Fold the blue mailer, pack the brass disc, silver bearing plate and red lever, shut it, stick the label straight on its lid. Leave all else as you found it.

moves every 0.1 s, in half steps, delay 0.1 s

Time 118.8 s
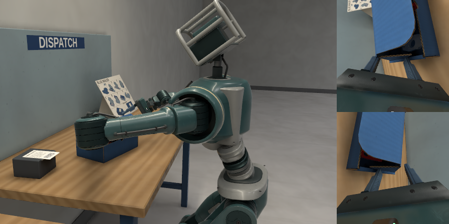C513 R454596609417552482447415498060e565573656 L425600559468548582517588455062e455561441

R534424500484530464500
R541424484484536459500 L498514499498500499500
R523446457489536461500
R498474433497534464500e353476464
R479498417502534467500
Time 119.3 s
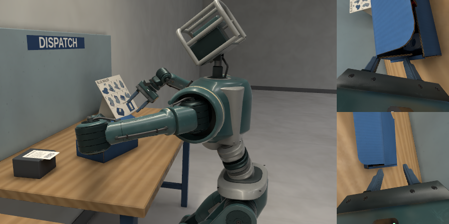C513 R462578606434575496427437526054e549567656 L426600559466546582514589456061e455563441

R471506409507532471500e350466429
R475510421507524477500e389452433
R482508441504518484500e430452449
R490504470501510492500
hold
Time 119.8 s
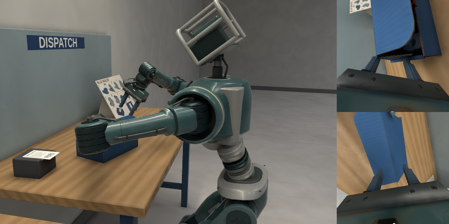C513 R456579585455588514423453543054e515557640 L426600559467546582514589456061e455563441

hold
R500500500500500500500
hold
R497506501
R496518505e507492509
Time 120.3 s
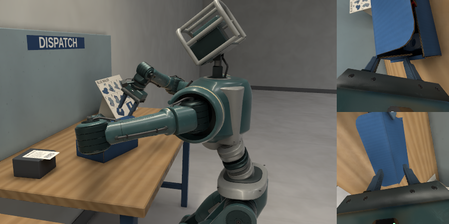C513 R456579584456589515423454544054e513556638 L426600559467546582514589456061e455563441

R493532506e515488512
R491542507
R487546510
R482542512
R477536515
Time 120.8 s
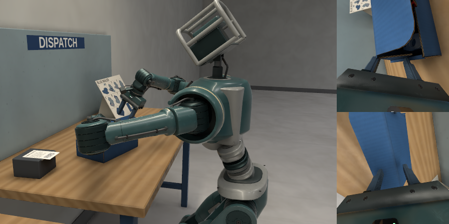C513 R454589586456589515423455544054e516558640 L426600559467546582514589456061e455563441

R475534516
R480536514
R489538506
R500538500499500497500
R510536495497500492500
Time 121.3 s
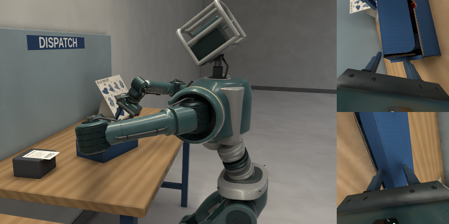C513 R450598588457589515422455544055e517562641 L426600559467546582513589456061e455563441

R516532493489500479505
R516524493477500459500
R516522491469500447500 L493506495
R512524492471500452500 L489494489499498497500
R508530495479500466500 L483482478501494492500
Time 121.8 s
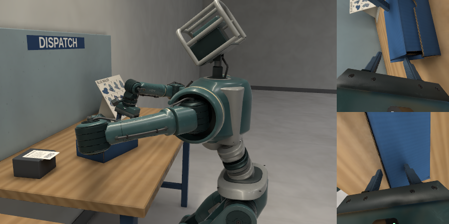C513 R454605586487599497414490549060e514565638 L426600559467546582514589456062e456562440

R506530496488500480500 L477474465506486479500
R503526497495500490500 L475476458512476464500
R503518497 L473488453519468452500
L475498454520466448500
L480502464517474457500
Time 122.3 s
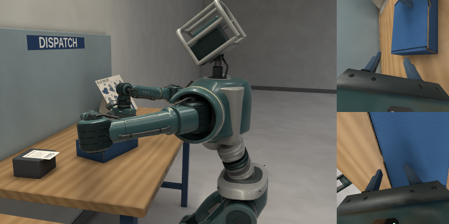C513 R454609586499600490413504550060e513567637 L421595550465548581543585468063e459559433

L487502478510484474500
L493500491504492489500
hold
hold
hold
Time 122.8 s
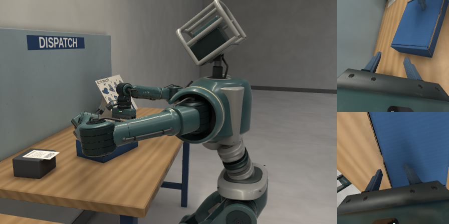C513 R454609586499600491413504550060e513567637 L418595544465548580564575483063e461560430

hold
L499502502
hold
L497502501
L497502501
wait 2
R503496499497498497500 L496502494505492487478
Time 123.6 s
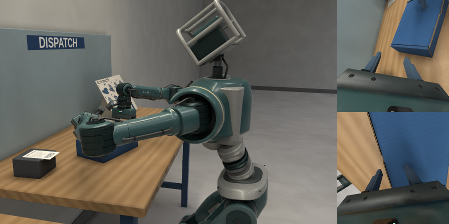C513 R454609586499600491413504550060e513567637 L418595544464549580564575483063e461560430

R500478504499494497475 L491504486511480472500
R496460516499476502500 L486506475517470457500
R492456527500456506500 L484504468524462445500e513504484
R487464538501440509500 L483506467526458439500e514500482
R487474544503428510500 L481506467526458439500
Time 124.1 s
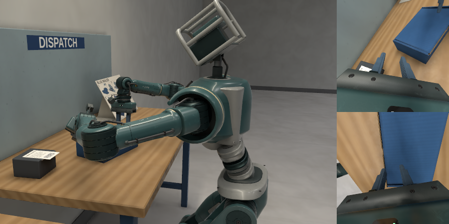C513 R453602590499599490404502528035e513564638 L414596539463550578588547512041e463562427

R486480546505422510500 L481506467527458442500
R485480544504422512500 L481506465527458442500
R485480544502422511500 L483508466527456442500
R484480545504422512500 L483506467527456442500
R484480545504422512500 L481506467529456443500
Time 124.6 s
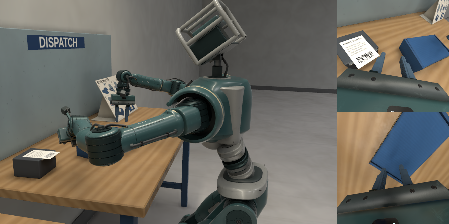C513 R449596602496599490410492457035e516560641 L410598529460553575584488553041e467563423

R486480542502424511500 L481506467529456443500
R488484536503436510500 L483508466529456443500
R491488529503450508500 L483506467529456443500
R496494516503472503500 L481508467529454443500
R498498506 L481506467528454444500e508492490
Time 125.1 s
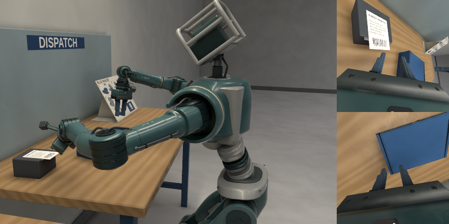C513 R446591612493599488450486414035e518557642 L404600520459555573535436568041e470564420

R500500500500498500500 L483510466530454445500
L483512467528454449500
L485512473523464457500
L490510481516474470500
L495506492508486484500
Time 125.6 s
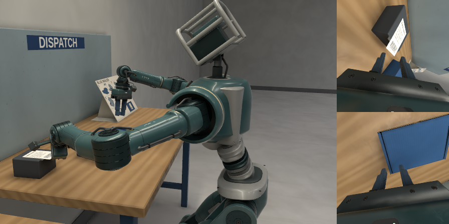C513 R446591612493599488452486413035e518557642 L400603512457557569472418550041e473563417

L499502497
hold
L500500500500500500500
L499502502502500501500
L499508504512500507500
L498514506523500513481
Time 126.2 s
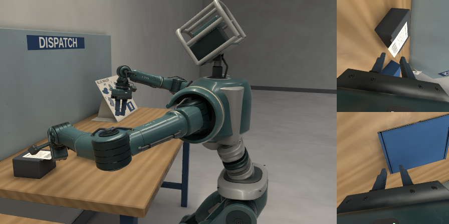C513 R446591612493599488452486414035e518557642 L399603512456556570470417547041e473563417

L497518503524500516500
L494514504524500516500
L493514506522500515500
L495516507520500514500
L491514512520500514500e516574513
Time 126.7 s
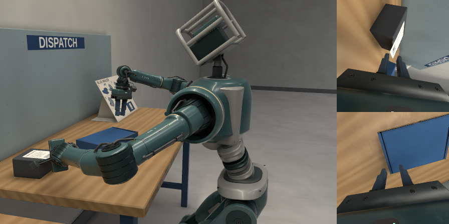C513 R446591612493599488452486414035e518557642 L398607513450533580482406528022e476571416

L483512521517500511500
L481510527513500510500
L485508522509500505500
L490504513506500502478
hold
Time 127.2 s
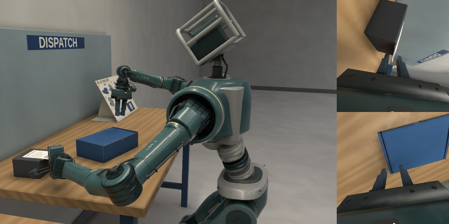C513 R446591612493599488452486414035e518557642 L394610518448518583490402515022e478588422

hold
hold
hold
hold
hold
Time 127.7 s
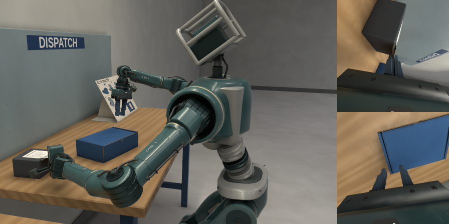C513 R446591612493599488452486414035e518557642 L394609519448517584491401514001e478590423

hold
L499494502497500497500
L497482503496500494500
L494462504498500493500
L495450502500500489500
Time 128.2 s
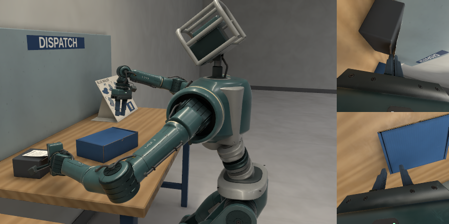C513 R446591612493599488452486414035e518557642 L394607519448519583488402515000e476586422

R500500500 L492438503502500490500
L493432508505500493500
L505442521506502496500
L520458536505504498500
L541480555503508497500
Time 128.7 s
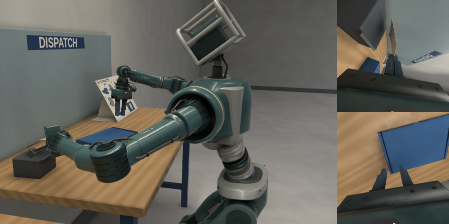C513 R446591612493599488452486414035e518557642 L393591523450520585481402512000e471572421

L559496570503512499500
L566504577503514499500
L568508578503514499500
L566508577503512499500
L566506577503512499500
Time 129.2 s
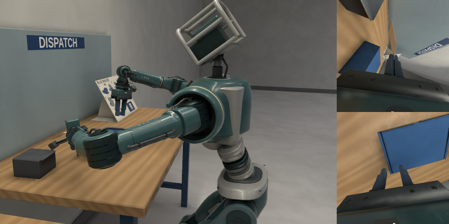C513 R446591612493599488452486414035e518557642 L410591542460518590481402511000e465566426

L568506580503514499500
L568508578503514499500
L566508577503514499500
L566506577503512499500e469494563
L566508577503512499500e470490566
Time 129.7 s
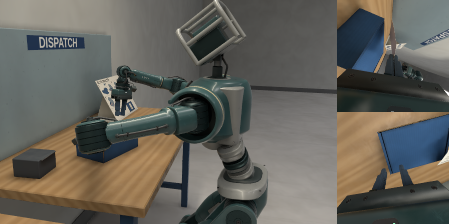C513 R446591612493599488452486414035e518557642 L428593563472516595481402511000e456562439

L563506574503512499500e475496565
L552506559503510499500e482502551
L536504540502508501500
L518502520
hold
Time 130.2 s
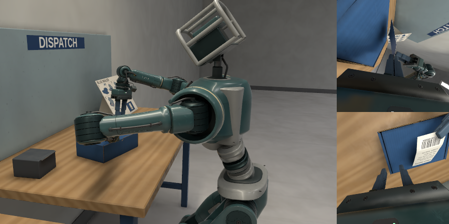C513 R446591612493599488452486414035e518557642 L442594579480514597482402510000e450562454

hold
L500500500
R498500499 L501500503
R490502487503500499500 L508506507
R479506472505500498500 L513512511
R462510453508500495500 L513524511
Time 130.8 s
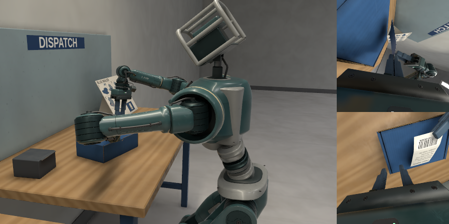C513 R445591611494599489452487413035e517557641 L443595580481514597482402510000e450562456

R450512442511500494500 L509530510
R447516437513500494500 L509532505
R452520441510500495500 L506528500
R467532457508500497500 L505524498
R483544476 L503522497
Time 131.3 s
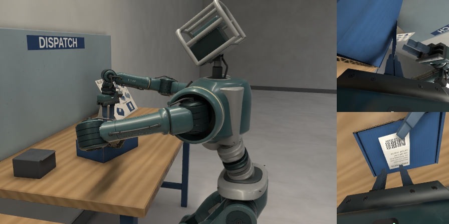C513 R432596595500600499451499413035e500555623 L446602582481514597482402510000e450569458

R495550492 L503514497
R499548497500500500500 L501504498
R500538500
R500530500
R502520501
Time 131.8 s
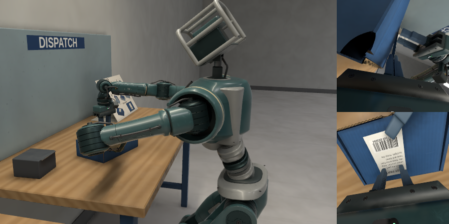C513 R431608593500600500451500413035e500561622 L446605581481514597482402510000e451571458

R502512501 L500500500500500500514
R500512500
hold
hold
hold
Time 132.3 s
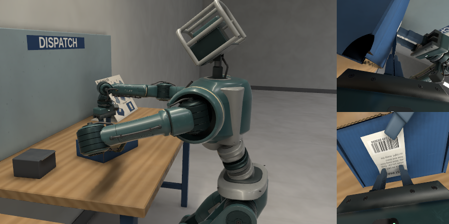C513 R431609593500600500451500413035e500561622 L446605581481514597482402510000e451571458

hold
hold
hold
hold
hold
L501498492e500490496
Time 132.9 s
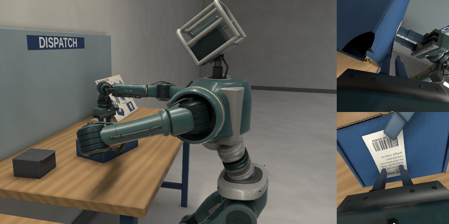C513 R431609593500600500451500413035e500561622 L446605581481514597482402510014e451571458

L504492478500500500526
L501484460496500499500
L497476443492502499500
R500508500 L485466428487502501500
R503502499 L476460418480504501525
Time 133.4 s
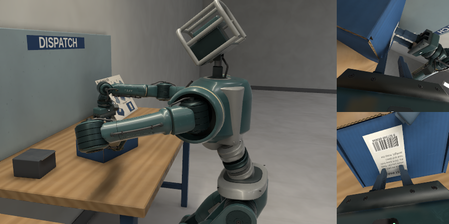C513 R431609593500600500451500413035e500561622 L446601573481516597482402513035e452565450

R516492493 L467454414476504501500
R527486485 L464452417474504501500
R533494481 L467456429476504501500
R533508481 L474466447480502501500
R524518488 L484482470487502499500
